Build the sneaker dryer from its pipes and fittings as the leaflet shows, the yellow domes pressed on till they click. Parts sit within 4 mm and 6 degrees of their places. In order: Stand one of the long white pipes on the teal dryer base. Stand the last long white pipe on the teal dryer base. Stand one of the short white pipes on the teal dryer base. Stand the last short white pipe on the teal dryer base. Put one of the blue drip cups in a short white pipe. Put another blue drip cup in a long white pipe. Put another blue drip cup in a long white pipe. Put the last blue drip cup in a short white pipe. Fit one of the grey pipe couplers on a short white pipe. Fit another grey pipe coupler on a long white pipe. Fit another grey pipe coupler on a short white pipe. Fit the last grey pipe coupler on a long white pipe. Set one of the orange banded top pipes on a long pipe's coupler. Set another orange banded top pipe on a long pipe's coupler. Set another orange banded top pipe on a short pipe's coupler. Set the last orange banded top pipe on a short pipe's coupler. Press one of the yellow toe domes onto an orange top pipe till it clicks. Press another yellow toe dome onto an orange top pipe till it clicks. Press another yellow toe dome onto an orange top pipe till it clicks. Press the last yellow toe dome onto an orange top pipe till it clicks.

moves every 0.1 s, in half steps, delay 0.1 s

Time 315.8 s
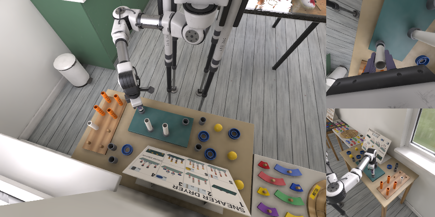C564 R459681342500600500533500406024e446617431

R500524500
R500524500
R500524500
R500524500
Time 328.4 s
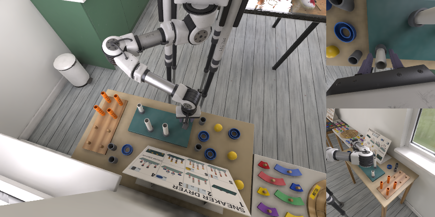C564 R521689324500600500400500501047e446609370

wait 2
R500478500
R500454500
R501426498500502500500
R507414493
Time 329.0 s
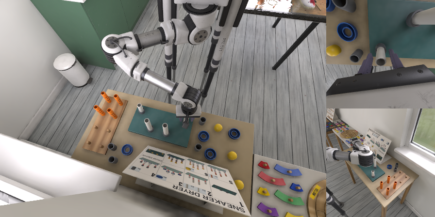C564 R521685323500600499400500501047e446606370

R530424476500506500500
R554448459500510500533
R567490446501514498500
R568528444501514498500
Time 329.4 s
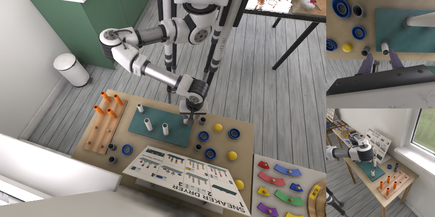C564 R527670319500600499400500505047e449599365

R560560453500512500500e545542417
R550576461500510500500
R541584467500510500500
R536578471500508500500
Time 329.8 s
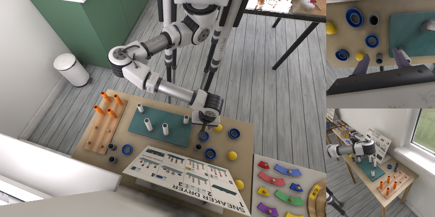C564 R539680310500600500401500514074e458605348

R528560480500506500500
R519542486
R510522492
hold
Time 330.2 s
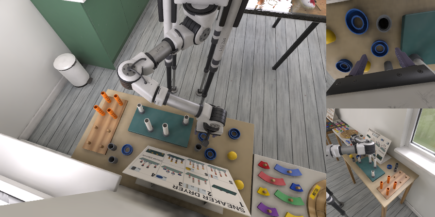C564 R545692305500600501402500518080e464613341

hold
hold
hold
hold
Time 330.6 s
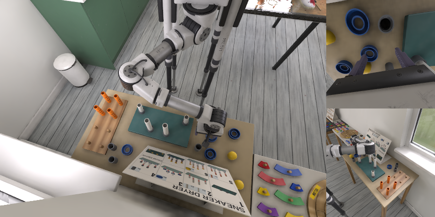C564 R545693305500600500402500518080e465613340

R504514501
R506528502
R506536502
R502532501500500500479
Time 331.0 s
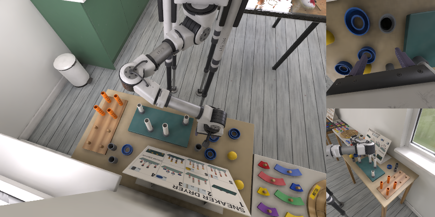C564 R546696305500600500402500518080e465615340

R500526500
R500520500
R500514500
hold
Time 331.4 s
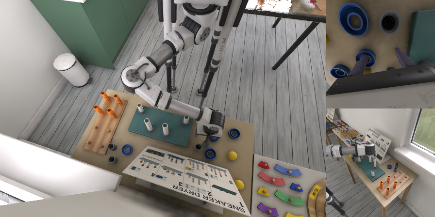C564 R547701305501600500402502518072e466618340

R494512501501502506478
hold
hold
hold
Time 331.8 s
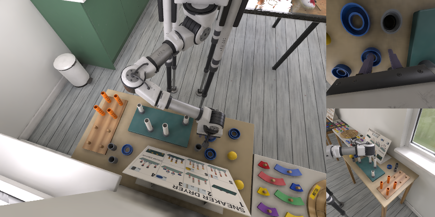C564 R547701305502600499402502518043e466618340

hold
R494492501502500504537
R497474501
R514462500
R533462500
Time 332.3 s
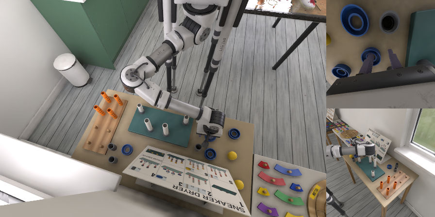C564 R546699305501600499402501519042e465616340

R542476499
R539490499
R523498501
hold
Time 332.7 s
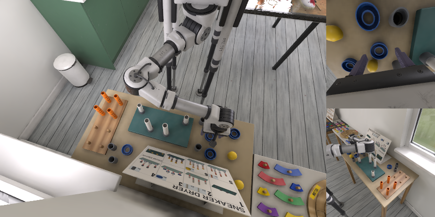C564 R554693305500600500402500518080e471614334

hold
hold
R501500498
hold
R500500500
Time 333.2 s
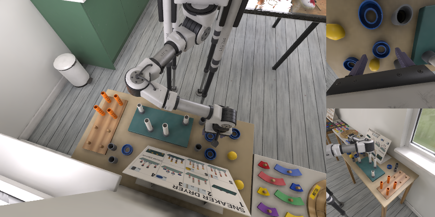C564 R554693305500600500402500518080e471614334

hold
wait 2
R500504500500508500500
R499510502500514500500
R497516501500520500500
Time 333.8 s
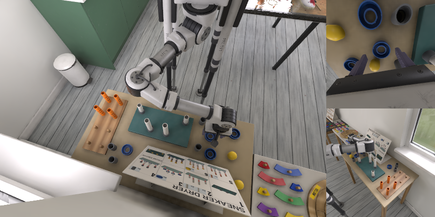C564 R554694305500600500403500523080e471615334

R496518502500524500500
R497524501500518500500
R499530502500510500479
R500530500
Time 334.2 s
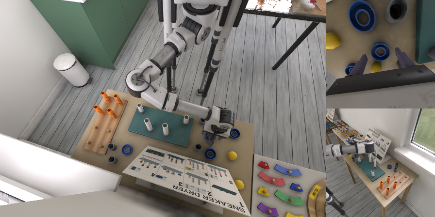C564 R554698305500600500406500534080e471617334

R500524500
R500514500
hold
hold
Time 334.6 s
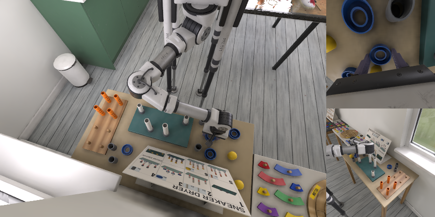C564 R554702305500600500406500535059e472620334

R500500500500500500484
hold
hold
hold
R495476504
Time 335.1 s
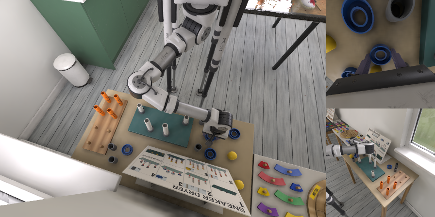C564 R554702305500600500406500535056e472620334

R489452510
R471430522
R455420535
R445416543
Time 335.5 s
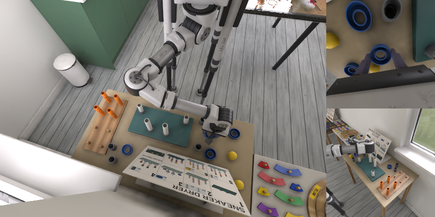C564 R551694307500600500406500535056e468615337

R442418548e442454570
R438424550
R434430553
R429446554
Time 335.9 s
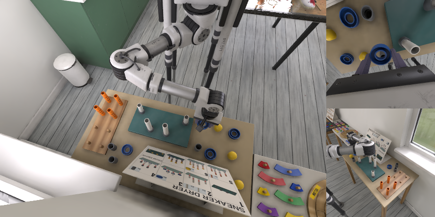C564 R538676318500600499406500535056e454603355

R429466557
R440484547
R458492535
R479496517
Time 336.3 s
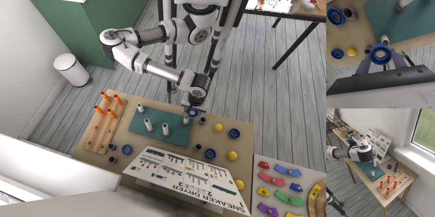C564 R526670327500600499406500535056e447599370

hold
hold
hold
hold
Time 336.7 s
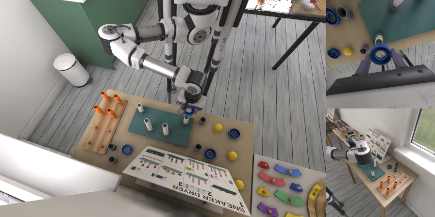C564 R524669329500600500406500535056e446599374

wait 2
R494508487
R488516475
R488520471
R490520475498502499500
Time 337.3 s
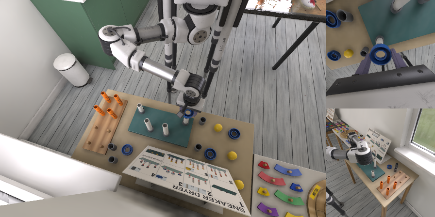C564 R522671326500600500406500535056e446600373

R495522485
R497524493
R500524500
R500526500
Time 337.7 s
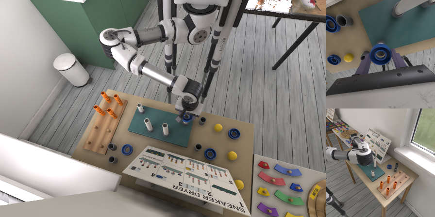C564 R521676323500600500407500536056e446602372

R500536500
R500548500
R502550501
R502546501
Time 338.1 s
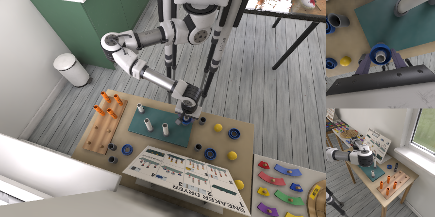C564 R521684323500600500407500536056e446606371

R500538500e499528497
R500528500
R498516499
R500506500
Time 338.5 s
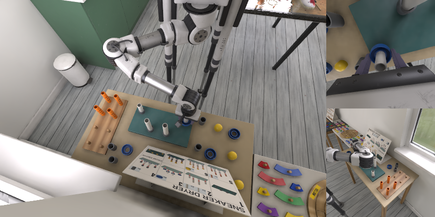C564 R521690323500600499407500536056e446611370

hold
hold
R500504500500500500524
R500502500
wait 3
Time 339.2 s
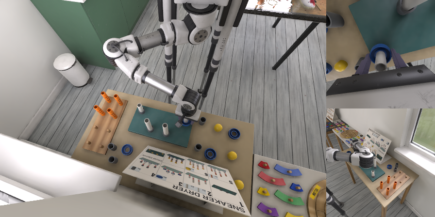C564 R521690323500600500407500536065e446611370

hold
R500498500
hold
hold
